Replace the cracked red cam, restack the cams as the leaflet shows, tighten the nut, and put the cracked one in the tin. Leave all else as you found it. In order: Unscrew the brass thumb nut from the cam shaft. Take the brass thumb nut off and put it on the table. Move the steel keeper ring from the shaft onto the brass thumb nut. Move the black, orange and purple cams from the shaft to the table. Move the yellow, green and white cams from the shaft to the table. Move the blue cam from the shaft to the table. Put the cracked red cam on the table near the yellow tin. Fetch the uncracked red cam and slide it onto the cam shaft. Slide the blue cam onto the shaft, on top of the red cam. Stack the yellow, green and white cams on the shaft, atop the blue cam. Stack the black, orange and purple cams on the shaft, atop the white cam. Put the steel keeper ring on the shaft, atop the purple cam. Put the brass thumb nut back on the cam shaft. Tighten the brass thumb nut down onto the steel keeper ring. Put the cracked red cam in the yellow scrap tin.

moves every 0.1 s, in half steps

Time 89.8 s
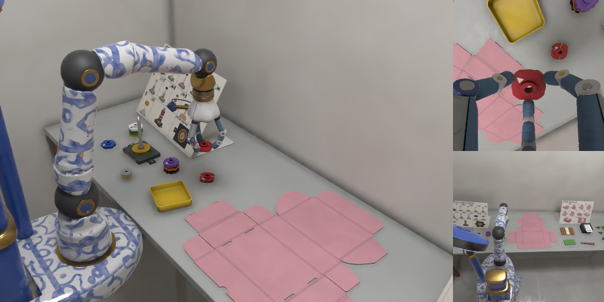C533 R484688553500600500559500581046t500469646i527516646m473516646e418613507

B499553499
B500552500
B500550500
B499548499
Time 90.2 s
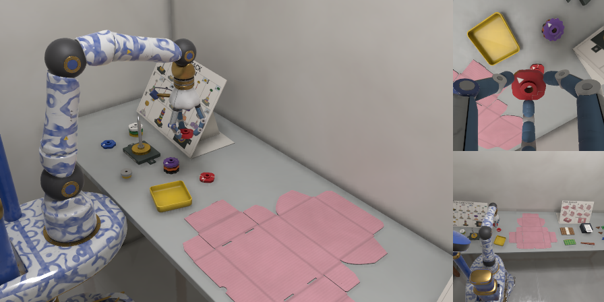C533 R469688571500600500559500581046t500469646i527516646m473516646e403613525

B499546499
B500544500
B500541500
B499539499
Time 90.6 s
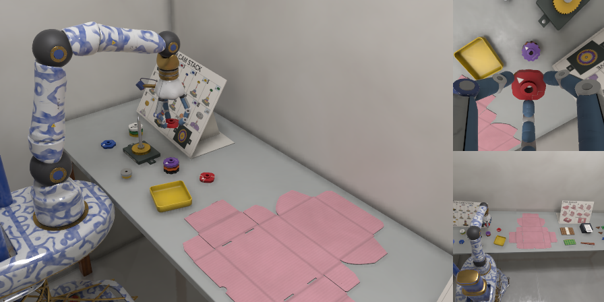C533 R457688586500600500559500581046t500469646i527516646m473516646e391613541

B499536499
Ri494496498m507497498 B500533500
B500530500
B500527500
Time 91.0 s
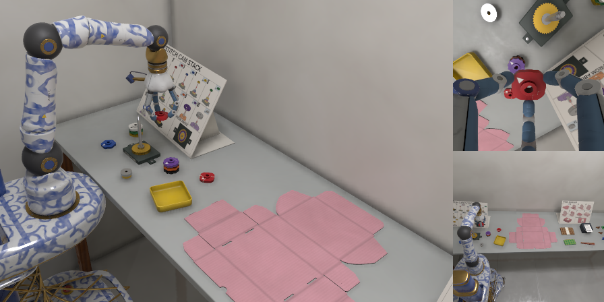C533 R448688598500600500559500581046t500469646i527516646m473516646e382613552

B500524500
B500521500
B500518499
B500514500
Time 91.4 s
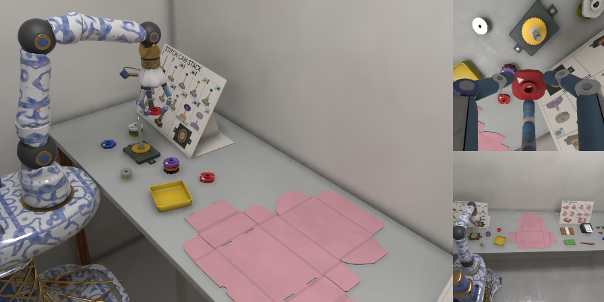C533 R443688605500600500559500581046t500469646i527516646m473516646e376613560

B499510500
B499506500
hold
hold
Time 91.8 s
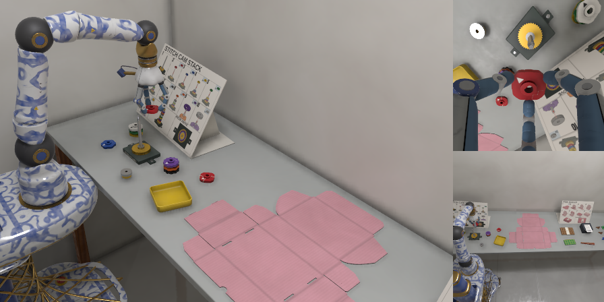C533 R440688608500600500559500581046t500469646i527516646m473516646e374613562

hold
hold
hold
R487504502
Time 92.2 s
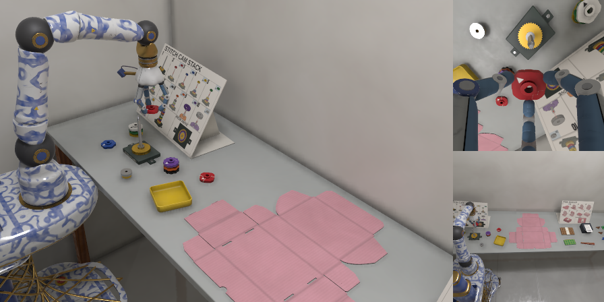C533 R440688608500600500559500581046t500469646i527516646m473516646e374613562

R472510504
R459514507
R452516507
R457514504
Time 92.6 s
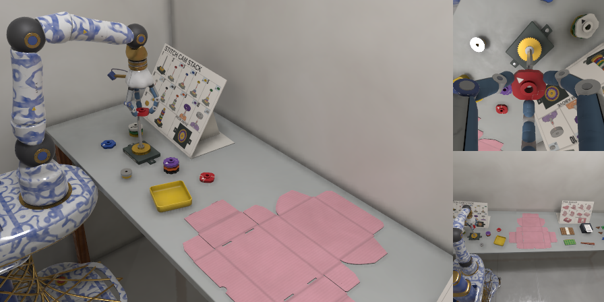C533 R431691609500600500559500581046t500469646i527516646m473516646e369612559

R468510503
R485506502
R496500501
hold
hold
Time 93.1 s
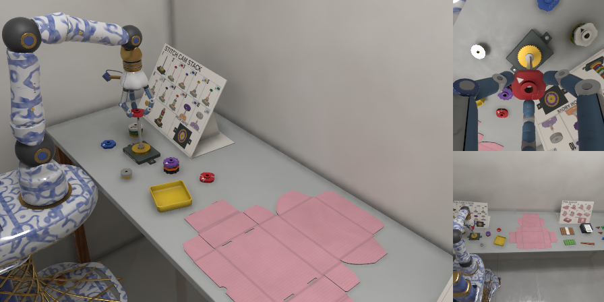C533 R428692609500600500559500581046t500469646i527516646m473516646e367611558

R502502501
R503504503
R503510503i493497498m506496498
R502518501
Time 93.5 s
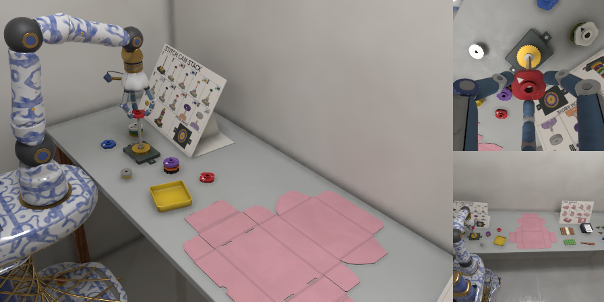C533 R428694610500600500559500581046t500469646i527516646m473516646e368612559

R500522500
R500522500
R500522500
R500522500
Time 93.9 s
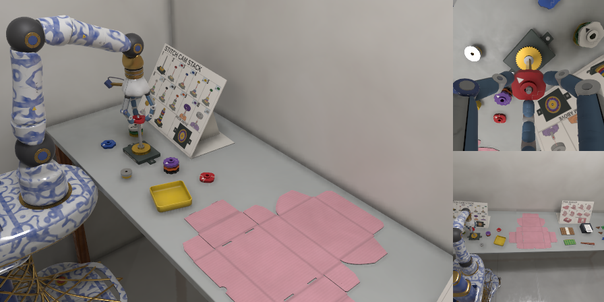C533 R428699610500600500559500581046t500469646i527516646m473516646e369612560

R500522500
R500524500
R500536500
R500546500
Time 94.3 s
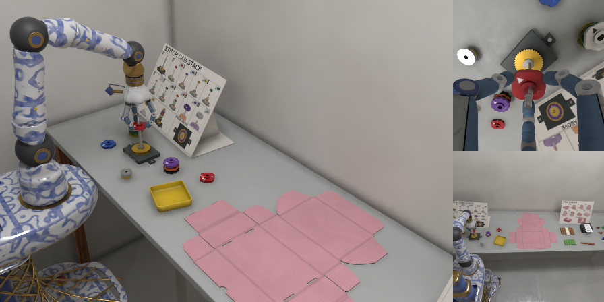C533 R428707610500600500559500581046t500469646i527516646m473516646e371612561

R500554500
R500558500
R500550500
R500538500
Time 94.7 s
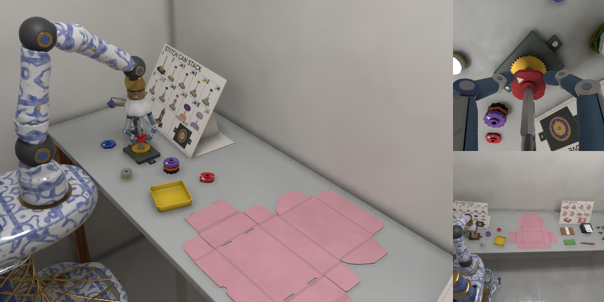C533 R428718610500600500559500581046t500469646i527516646m473516646e375613565

R500520500
hold
hold
R500500500
Rt500503500i495497499m505498499
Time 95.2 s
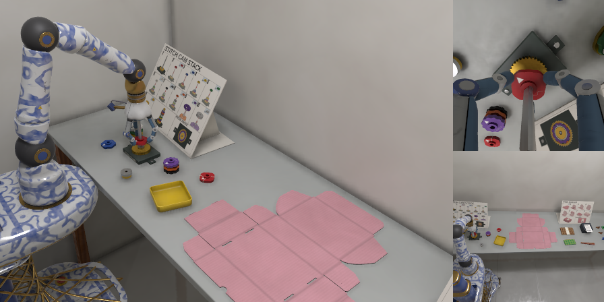C533 R428720610500600500559500581046t500469646i527516646m473516646e376613565

Rt500501500i498499500m502499500
Rt500499500i501500500m499500500
Ri501501500m499501500
Rt500498500i502501500m498501500
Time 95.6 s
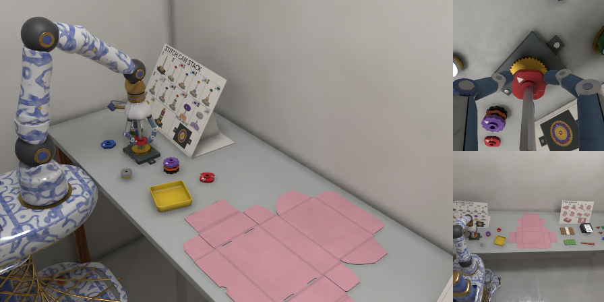C533 R428720610500600500559500581049t500468646i528516647m472516646e376613565

Rt500498500i502501500m498501500
Rt500494500i505503500m495503500
Rt500492500i507504500m493504500
hold
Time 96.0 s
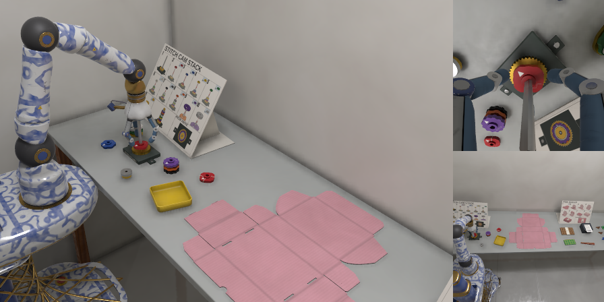C533 R428720610500600500559500581061t500461646i533520647m466519647e376613565

hold
hold
R501490502m501500500
R499480504i500499500m501500500
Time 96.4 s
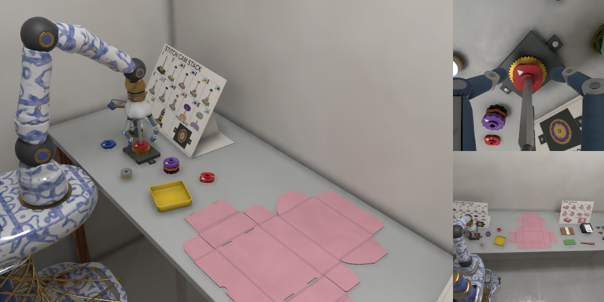C533 R428718610500600500559500581066t500459646i535521647m465521647e376613565

R489482516
R479492531
R459502542
R437510545
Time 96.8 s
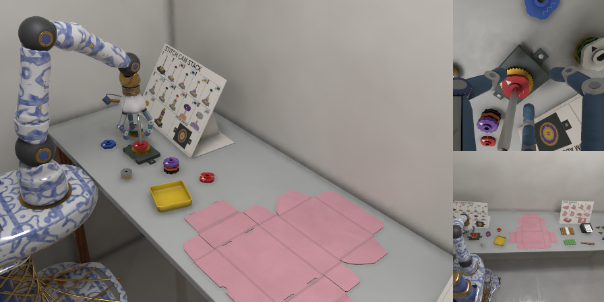C533 R421717618500600500559500581065t500459646i535520647m465521647e374613566

R424518539
R421524529
R419526521
R423526514
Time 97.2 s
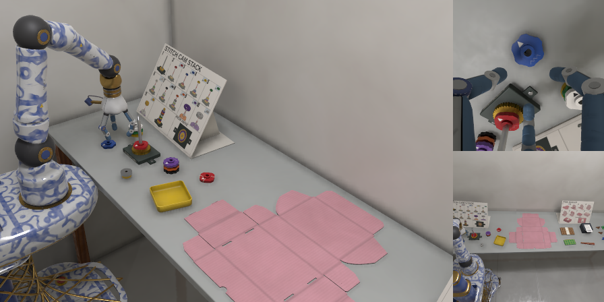C533 R406722623500600500559500581065t500459646i535520647m465521647e371613566

R440522506
R460514503
R481506501
hold
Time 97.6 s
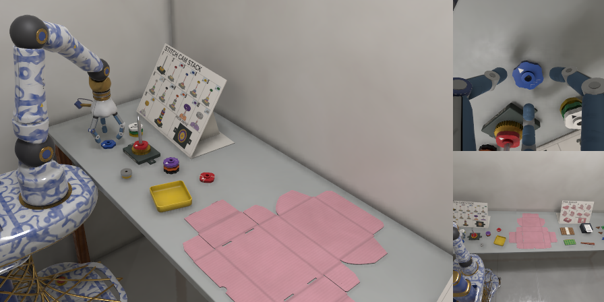C533 R396726624500600500559500581065t500459646i535520647m465521647e369612566

R500500500
hold
R500504500
R501520498500498500500
R501534498
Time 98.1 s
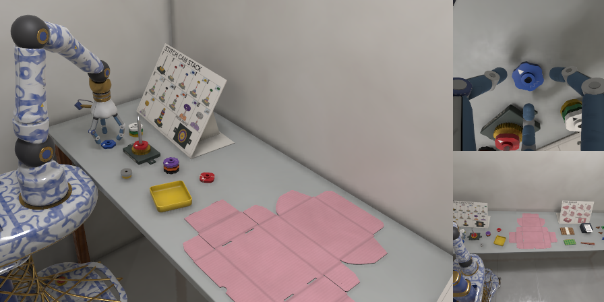C533 R396728624500600500559500581065t500459646i535520647m465521647e370613567

R500534500
R498526499
R498512499
hold
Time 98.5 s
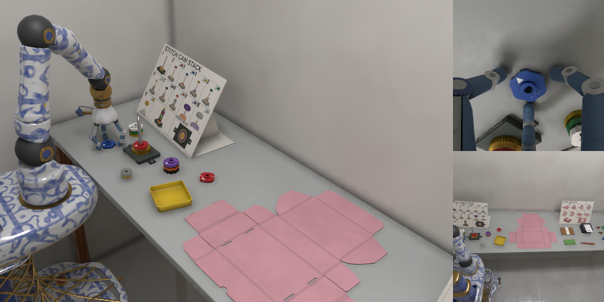C533 R396733624500600500558500581065t500459646i535520646m465521646e372614571

hold
Rt500504500i496498500m504497500
hold
Rt500504500
Rt500504500i496498500m504498500
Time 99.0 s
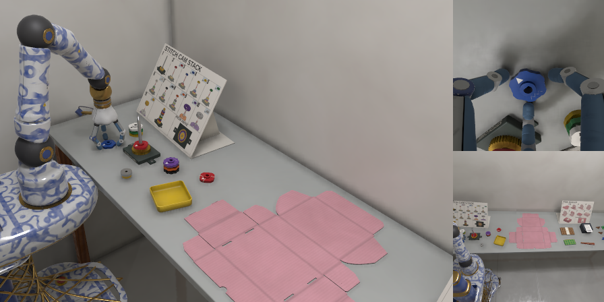C533 R396733624500600500558500581060t500463646i533519646m467519646e372614570

Rt500504500i496498500m504498500
Rt500504500i496498500m504498500
Rt500504500i496498500m504498500
Rt500504500i496498500m504498500
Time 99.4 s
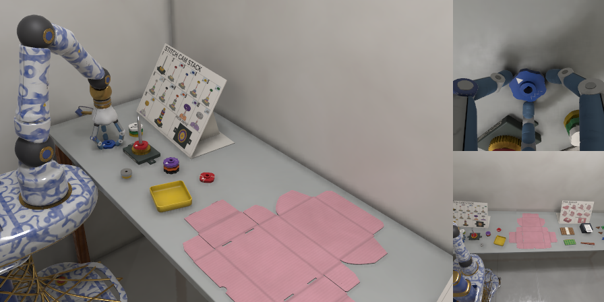C533 R396733624500600500558500581052t500467646i530517646m470517646e372614570

Rt500504500i496498500m504498500
Rt500504500i496498500m504498500
Rt500499500i496498500m500499500
Rt500501499i498499499m502498499
Rt500505498i494496498m507496498
hold
Rm507496498
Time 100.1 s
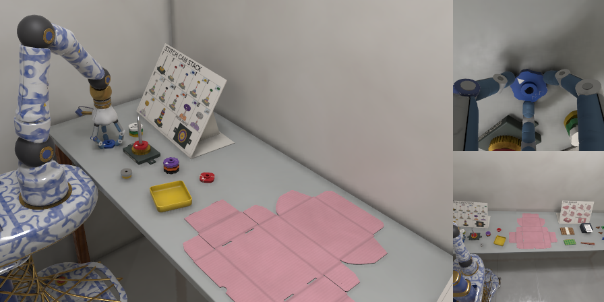C533 R396733624500600500558500581047t500470646i527516646m472517646e372614571

hold
R500494500
R500482500
R505462497t500505499
R512440495
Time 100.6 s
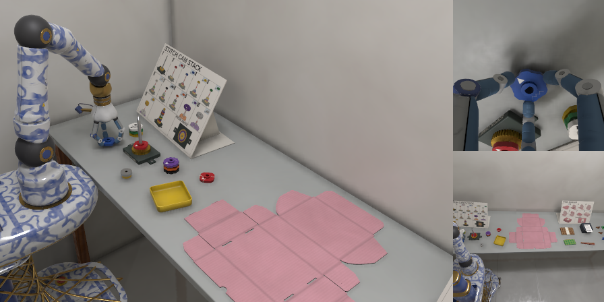C533 R396730624500600500558500581046t500471646i527515646m472516646e370613568

R519424491
R529414487
R536410483
R543410481
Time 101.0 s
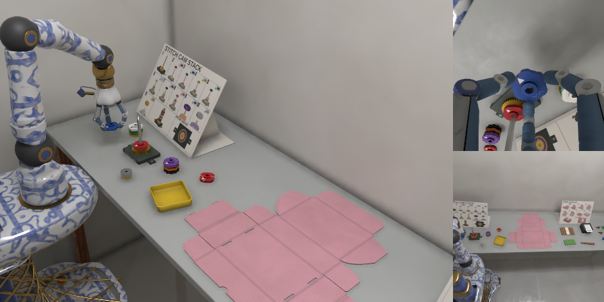C533 R401713622500600501558499581046t500471646i527515646m472517646e364611559

R554416478
R564426472
R571442468
R575460463
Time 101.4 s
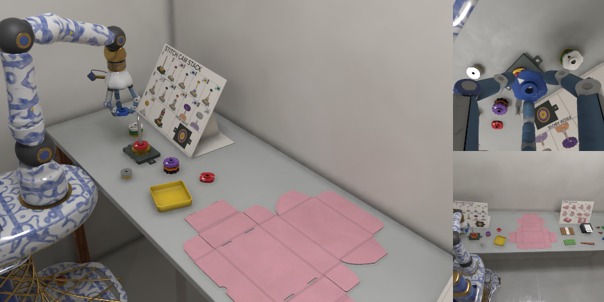C533 R413695616500600501558500581046t500471646i527515646m472517646e363611556

R569480468
R555500476
R533506485
R512504493
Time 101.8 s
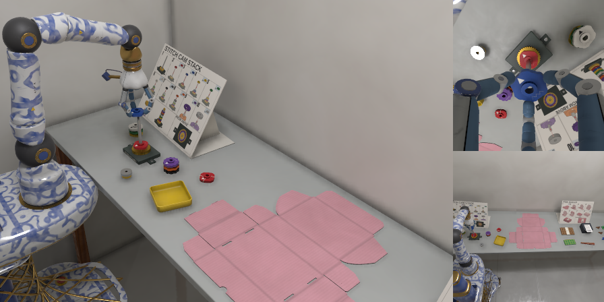C533 R427692610499600500558500581046t500471646i527515646m472517646e367611558

hold
R500500500
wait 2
R500500500500498500500
R499506502
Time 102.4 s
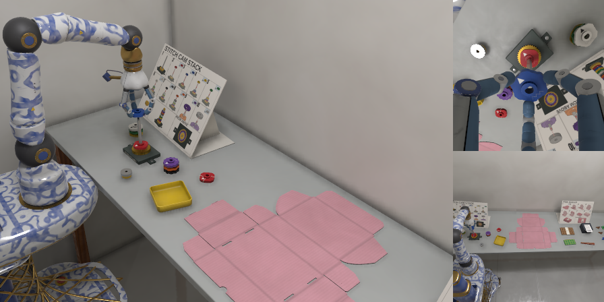C533 R428692610500600500558500582046t500471646i527515646m472517646e367611558

R499516502
R500522500
R500522500
R500520500
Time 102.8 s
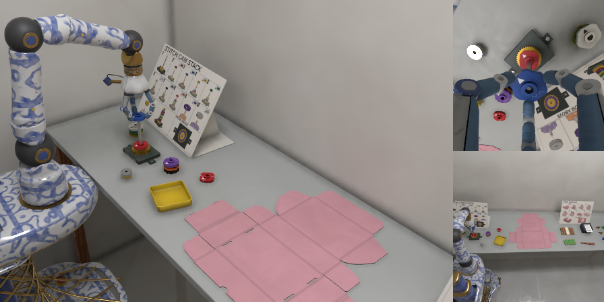C533 R428697610500600500558500582046t500471646i527515646m472517646e368612559

R500522500
R502522501i494497498m505495498
R500524500
R500530500
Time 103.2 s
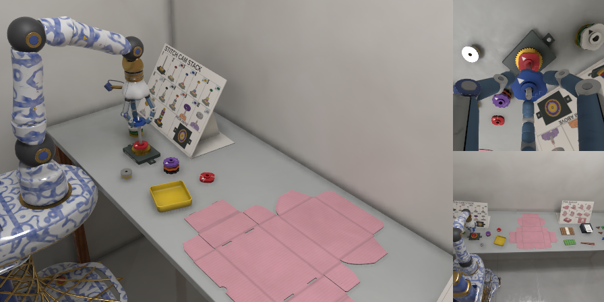C533 R428702610500600500558500582046t500471646i527515646m472516646e370612560

R500540500
R500552500
R500558500
R500554500
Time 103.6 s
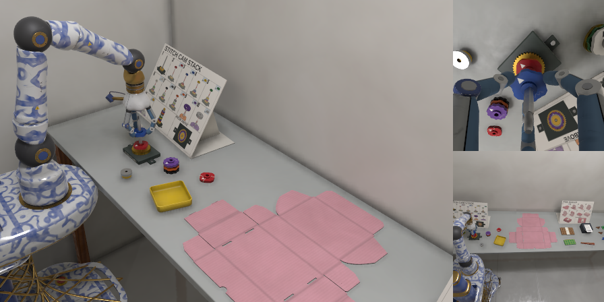C533 R428713610500600500558500582046t500470646i527515646m471516646e373613563

R500544500
R500528500i495497499m506497499
R500512500
hold
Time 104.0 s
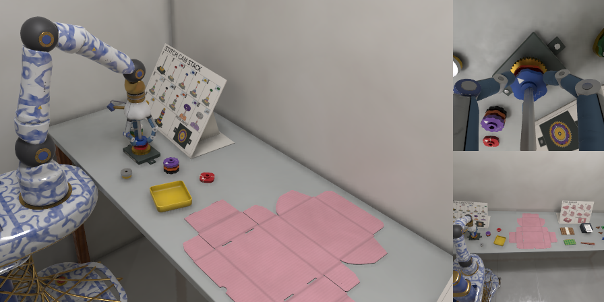C533 R428720610500600500558500582046t500470646i527515646m472516646e376613566

hold
Rt500504499i496497499m505497499
R502500501500498500500t500501500i499499500m502499500
Rt500499500i501500500m499500500
R504500501t500499500i501501500m499501500
